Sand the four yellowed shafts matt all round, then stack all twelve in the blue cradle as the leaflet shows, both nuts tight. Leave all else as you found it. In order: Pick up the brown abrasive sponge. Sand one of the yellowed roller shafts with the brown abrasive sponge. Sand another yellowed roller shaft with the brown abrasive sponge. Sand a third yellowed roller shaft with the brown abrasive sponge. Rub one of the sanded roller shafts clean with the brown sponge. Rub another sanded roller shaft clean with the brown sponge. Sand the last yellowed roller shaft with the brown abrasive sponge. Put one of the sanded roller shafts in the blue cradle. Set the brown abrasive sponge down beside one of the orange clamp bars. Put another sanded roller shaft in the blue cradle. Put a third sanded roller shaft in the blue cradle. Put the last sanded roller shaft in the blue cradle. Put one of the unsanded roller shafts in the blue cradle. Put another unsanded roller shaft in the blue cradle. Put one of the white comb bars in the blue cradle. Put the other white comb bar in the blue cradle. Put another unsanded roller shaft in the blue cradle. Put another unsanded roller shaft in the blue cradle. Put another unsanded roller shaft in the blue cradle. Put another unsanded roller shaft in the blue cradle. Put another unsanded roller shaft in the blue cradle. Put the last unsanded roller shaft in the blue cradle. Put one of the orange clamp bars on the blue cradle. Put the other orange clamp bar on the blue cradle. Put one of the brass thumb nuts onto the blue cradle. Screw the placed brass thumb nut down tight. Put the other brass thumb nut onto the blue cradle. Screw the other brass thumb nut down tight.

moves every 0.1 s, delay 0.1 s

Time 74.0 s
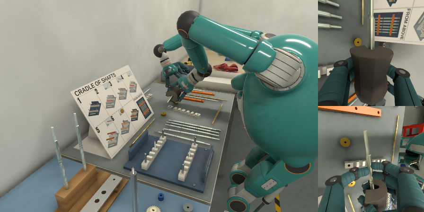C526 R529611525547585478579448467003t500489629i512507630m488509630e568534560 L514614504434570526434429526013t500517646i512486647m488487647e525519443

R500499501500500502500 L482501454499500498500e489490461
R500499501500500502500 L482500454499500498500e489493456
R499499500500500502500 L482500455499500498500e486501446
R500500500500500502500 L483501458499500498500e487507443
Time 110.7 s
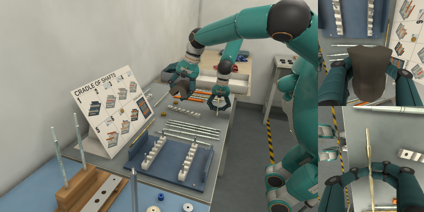C526 R580627497496600501402496520003t500488628i512508630m488508630e616516537 L521586448474596510411472536024t500522646i512480647m488481646e576511382

R499488511506460506500
R500491513507457507500e508490509
R499492513509456507500e509488507
R499492513511456506500e508489505
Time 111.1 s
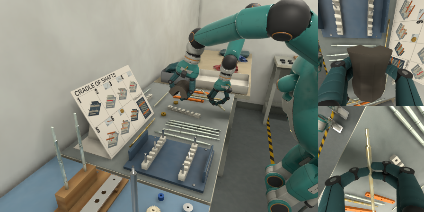C526 R579623502484599504411487457003t500488628i512508630m488508630e620511541 L521586448474596510411472536024t500522646i512480647m488481646e576511382

R500492513513457505500e508495513
R500491513513457506500 L501500501
R500494513515457505500e508499516 L506503506498500497500
R499493513517457505500e508498514 L513505512497500492500
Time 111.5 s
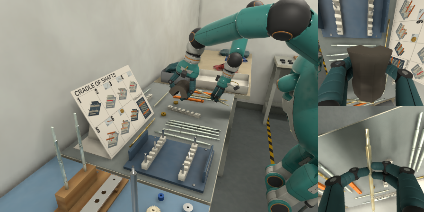C526 R578620508471595508457494410003t500488628i512508630m488508630e623509547 L522586449476597509410474536024t500522646i512480647m488481646e576511383

R499492513518458504500e508496511 L523508522495500486500
R499491513519459504500e508496509 L533511532492500481500
R500494514520459504500e508500513 L539515538490500478500
R500494514521460503500e508500513 L541517539490500476500
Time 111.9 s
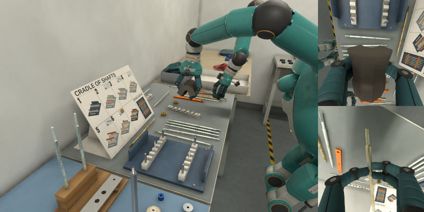C526 R578617514459591511518520404003t500488628i512508630m488508630e627509552 L536592461502600499407503537024t500522646i512480647m488481646e571514400

R499490513523461504500e508499511 L540513539491500477500
R500493512524462503500e507504514 L538514535492500478500
R500495513525463502500e507505514 L529512526494500483500
R499494512524467502500e506503510 L517507517496500490500
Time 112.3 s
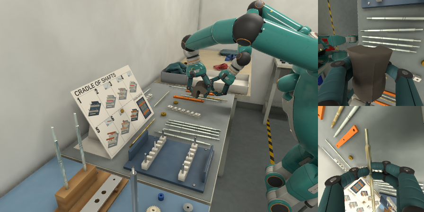C526 R577613520447584514563550441003t500488628i512508630m488508630e630509558 L552597476533594487413535535024t500522646i512480647m488481646e568523420

R499493508519475502500e506502510 L508502507498500496500
R500496505512485501500e505504511
R501499502505493500500e503504507
R500500501
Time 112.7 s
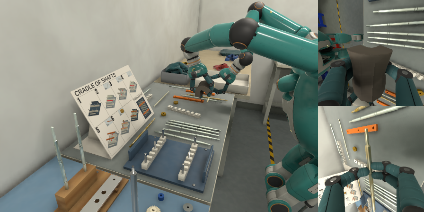C526 R577611522442580515574560471003t500488628i512508630m488508630e632511561 L554598477536592485415539534024t500522646i512480647m488481646e568524423

L499500500
Rt500517488i500487492m500485490
R500500500500500500500
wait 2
L501500501
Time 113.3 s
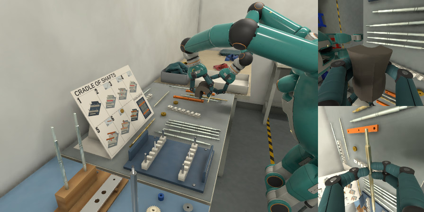C526 R576611522441580515574560471003t500489628i512508630m488508630e632511561 L554598477536592486414539534024t500522646i512480647m488481646e568524423

L502501505
L505503512
L509506522
L513507531
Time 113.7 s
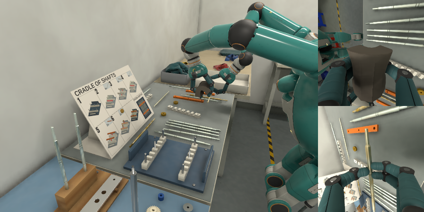C526 R576611522442580516574560471003t500489628i512508630m488508630e632511561 L556599483536592486414539534024t500522646i512480647m488481646e569526428

L514508535
L514508534
L511507526
L507504516
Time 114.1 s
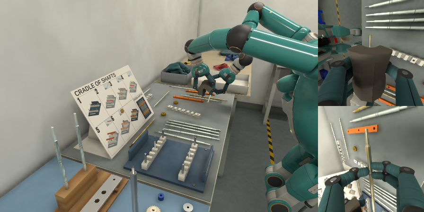C526 R576611523442580516574560471003t500489628i512508630m488508630e632511561 L562602497536592485415539534024t500522646i512480647m488481646e572531440

L503502507
hold
hold
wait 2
R501500499500502500500 L502505499
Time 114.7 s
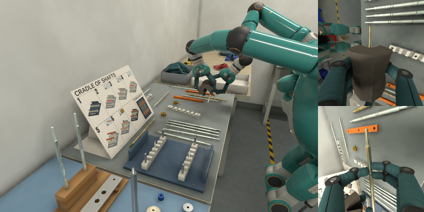C526 R576611522441580515574560471003t500489628i512508630m488508630e632511561 L562603498536592485414539534024t500522646i512480647m488481646e572531441

R501501499500504500500 L504510498
L506516497
R500500500500501500500 L507519497
L508520497
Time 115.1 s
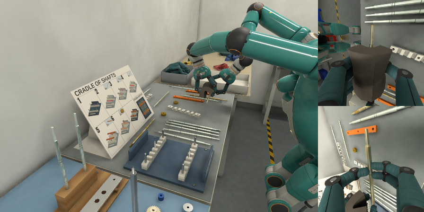C526 R576611522442580518573560468003t500489628i512508630m488508630e631511560 L564608498536592486414539534024t500522646i512480647m488481646e571533440

L508519497t500496499i500503499m500502500
L506514497t500491497i500507498m500507498
L504509498t500484494i500512496m500512496
L502505499t500480492i500515495m500515495
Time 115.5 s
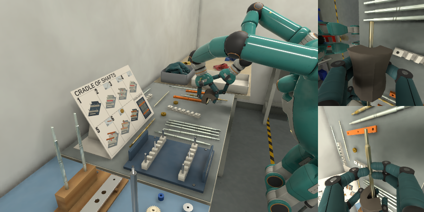C526 R577612522442580518573560468002t500489628i512508630m488508630e631511560 L567615496536592485414539534019t500519645i512483646m488483646e571535439

L501503500t500485494m500511496
L501502500t500492497i500507498m500506498
L501502500t500499501i500502501m500501501
Lt500502502i500499501m500499502
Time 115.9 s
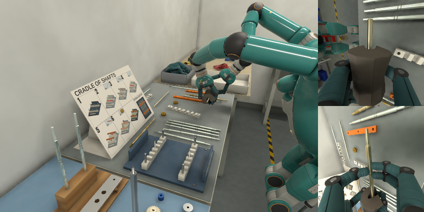C526 R577611522442580518573560468002t500489628i512508630m488508630e631511560 L568616496536592486414539534000t500507640i512492643m488493643e570536439

L500501499t500503502i500498501m500498502e501498502
Lt500502501i500499501m500499501
L501500500t500501501i500499501m500499501
Lt500500501m500499501
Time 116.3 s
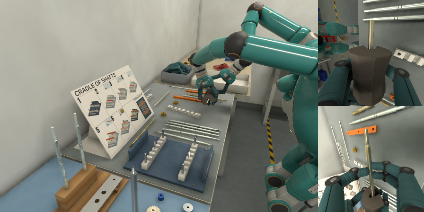C526 R577611522442580518573560468002t500489628i512508630m488508630e631511560 L568617496536592485414539534007t500513644i512488645m488489645e571535440

Lt500500501
Li500501500
L499500499500500499500t500499500i500501500
R500500500501500502500 L497500492499500497500m500501500
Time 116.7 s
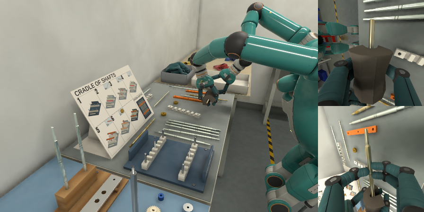C526 R577612522442580518573560468002t500489628i512508630m488508630e631511560 L568617496537592485415539534013t500516646i512486646m488487647e571536439

R500500500502500505500 L494500484498500495500i500501500
R501500500502500506500 L491499476497500494500m500501500
R501500500503500507500 L490499472497500494500
R501500500503500507500 L491499474497500494500
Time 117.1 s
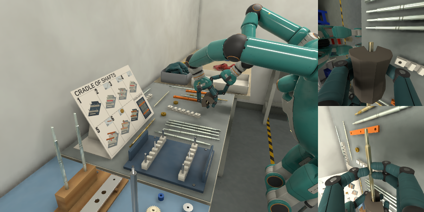C526 R576611522436574521568567471002t500489628i512508630m488508630e629514560 L565616487544588482418547533014t500517646i512486647m488486647e568537434

R500500500502500506500 L493500480498500493500
R500500500501500504500 L500500500
R500500500 L509500523499500499500
Ri500487493m500484489 L516500539499500500500
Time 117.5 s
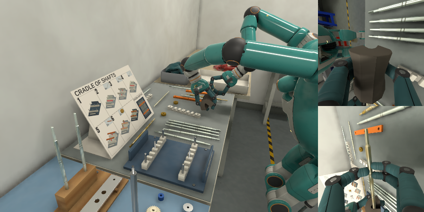C526 R576611522432569522564572472002t500489628i512508630m488508630e627516560 L564616484549585481421553532014t500517646i512486647m488486647e567540433

L519500545
L518500542
L514500534
R500499499498500497500 L503501509501500504500
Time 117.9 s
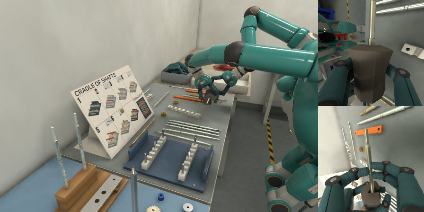C526 R576611523431569522564572472002t500489628i512508630m488508630e627516560 L572616503550585480421553531014t500517646i512485647m488486647e576546451

R500499499497500493500 L492501482503500508500e486476474
R499498500496501491500 L483500462504500509500e480466456
R499499500496501491500 L480501454504500509500
R500499501496500491500 L481500457504500509500
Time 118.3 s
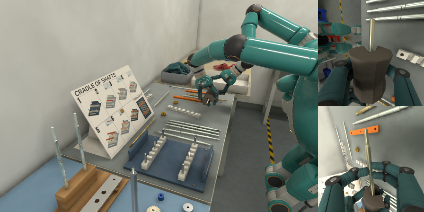C526 R576611522439577520571564469002t500489628i512508630m488509630e629513560 L567617493540590484416543533014t500517646i512485647m488486647e571538442

R500499501496500491500 L485500466504500509500
R500499501496500491500 L496500492504500509500
R500499500495500491500e505496501 L507501520504500509500
R500499500495500491500e506501508 L514500539503500509500
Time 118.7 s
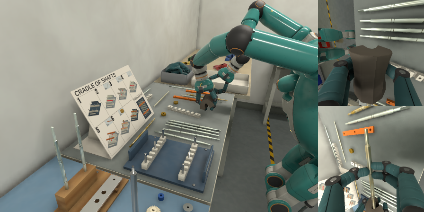C526 R577612522452587515580550466002t500489628i512508630m488508630e632508560 L563617487525596490411527536014t500517646i512485647m488486647e568528429

R499499501496500491500 L517500546503500510500
R499499501496500491500 L516500544504500510500
R499499499496500491500 L513501534504500509500
R499499499496500491500 L502500508504500509500
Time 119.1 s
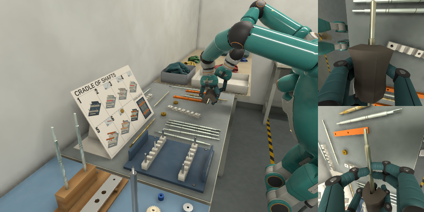C526 R577612522465593510586536464003t500489628i512508630m488509630e633508561 L569617505512599495408513537014t500517646i512485647m488486647e574526442

R499499499496500491500 L491500481504500510500
R499499500496501491500 L483500463504500510500
R500500501496501491500 L480500455504500509500
R500500502496500491500 L481500457504500509500
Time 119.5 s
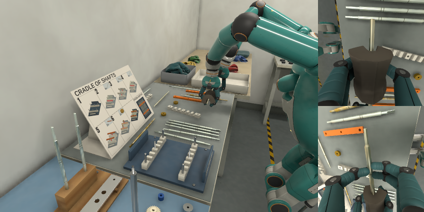C526 R577612522478598504590522462003t500489628i512508630m488509630e633510562 L563617492497600501407497537014t500517646i512485647m488486647e573517430

R499500501496500491500 L485500466504500509500e502479475
R500500501496500491500 L496500492503500509500e508483499
R500499500496500491500 L507499520503500509500
R500500501496501491500 L514500539503500509500
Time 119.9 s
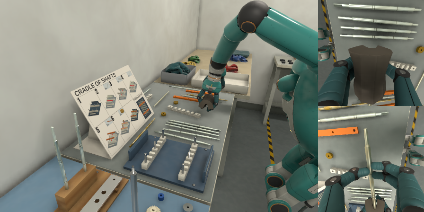C526 R577612522490600500592509462003t500489628i512508630m488509630e632513563 L560617486485599506408484537014t500517646i512485647m488486647e574511425

R500500500496501491500 L516500546503500509500
R499500500496500491500 L516500543504500509500
R499499500496500491500m500484487 L513499535504500510500
R499500500496500491500 L502499509504500510500
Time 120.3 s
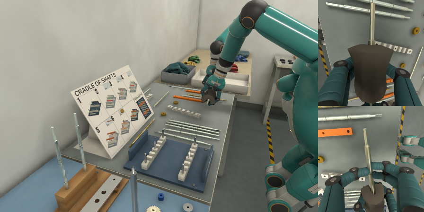C526 R578612522506600493592491461003t500489628i512508630m488509631e629519564 L566617506470595511412468535015t500517646i512485647m488486647e584510445

R499500500496500491500 L491499481504500510500e500490490
R499500499496501491500 L483499462504500509500e483498469
R500500500496501491500 L480500455504500509500e472507454
R500499501496500491500 L482499459504500509500e472513452
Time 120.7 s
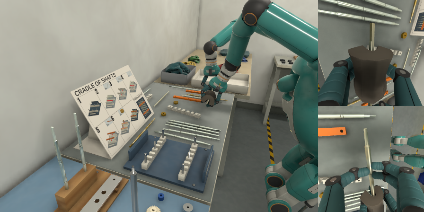C526 R578612522518598488590478462003t500489628i512508630m488509630e627523563 L561617496459590516417456533015t500517646i512485647m488486647e582508440

R500500501496500491500 L485499467504500510500e478513460
R500501500496500491500 L495499493504500510500e491510490
R500500500496500491500e490511492 L507498520504500510500e502509521
R500500501496500491500 L515499539503500510500e509510540
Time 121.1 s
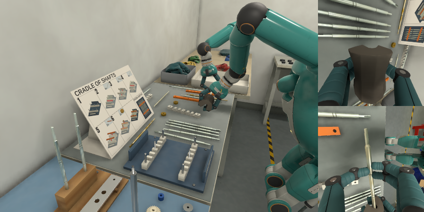C526 R578612521532593483586464464003t500489628i512508630m488508630e623528561 L557616487447582521424443530015t500517646i512485647m488486647e573513425

R499499501496501491500 L516498546503500509500e515511547
R500501499496501490500 L517501543504500509500e514513542
R500500499496500491500 L513499535504500509500e514513535
L504499511e505504512
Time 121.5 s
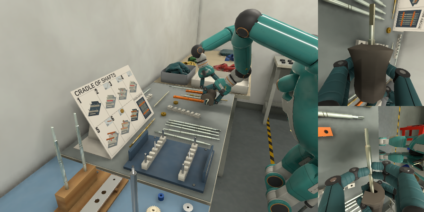C526 R578611522546586477579448467003t500489628i512508630m488508630e618535556 L564615507435571525434430526015t500517646i512485647m488486647e580519446

R500499500500500500500 L494500485e496497491
L487500467500501499500e488492473
R499499500501500502500 L484500459e486492466
L483501456499500498500
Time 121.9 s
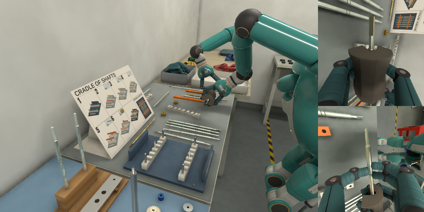C526 R578611521546586478579449467003t500489628i512508630m488508630e618534556 L559615496435571526434430526015t500517646i512485647m488486647e576516438

R500500501500501502500 L482501455e480502449
R500499501500501502500 L482500455499500498500e482503444
R500499500500500502500 L483500457499500498500e486509444
R500500500501500502500 L486500463499500498500e489514445
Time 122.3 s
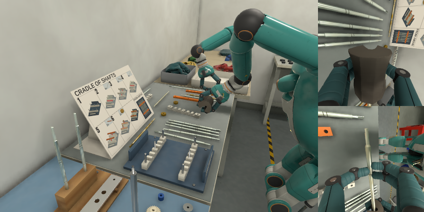C526 R578611522544587478580451466003t500488628i512508630m488508630e619533557 L552615476437573525432432527015t500517646i512485647m488486647e569518415

R500500500501500502500 L488500470e494512454
R500499500 L493500482e498504473
L498500494
hold
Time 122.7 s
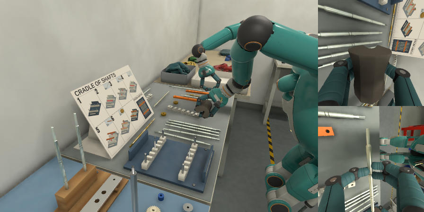C526 R578612522542588479581453465003t500488628i512508630m488508630e619533557 L549616468438574525431433528015t500517646i512485647m488486647e567521402

hold
hold
hold
R505508498502499506500 L495495497499500497500t500499500i500500499m500499500
R510518496505499512500 L488489492498500495500t500507500i500492500m500491500e505491479
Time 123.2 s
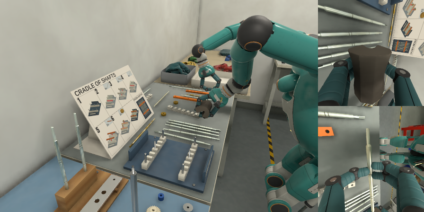C526 R578612522541589480582454465003t500488628i512508630m488508630e620532559 L548616468438575525431433528015t500517646i512485647m488486647e568520401

R516528494509499518500 L481481487496500492500t500517500i500481500m500481500e508488470
R521536491512498523500e508488506 L476475483495499490500t500519499i500479500m500479499e513483468
R520534490510497523500e507479499 L470469480495499488500t500516498i500482499m500482499e514484467
R517526492507498518500 L466467477494500485500t500510498i500488499m500487499e514487471
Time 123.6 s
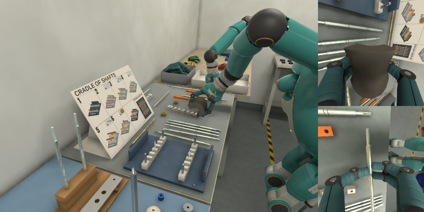C526 R585626519515599494592484463003t500488628i512508630m488508630e625524561 L540607461448583520423444531052t500536646i512466647m488467647e573514387

R511515494504499512500 L464464476494501484500t500505499i500493499m500492499
R505508497 L464464476494500485500m500497499
L470469480495500487500t500489500i500509500m500509500
L481479487497501490500t500475496i500520498m500521498
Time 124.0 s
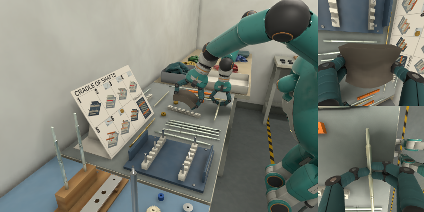C526 R589632517500600500593500464002t500488628i512508630m488508630e624521559 L526593452465593513414463534072t500545645i512456646m488456646e576511382

L490489492498501494500t500464491i500530495m500530495
L496495497t500468490i500527494m500527494
Lt500480494i500519496m500518496
Lt500493500i500509500m500509500
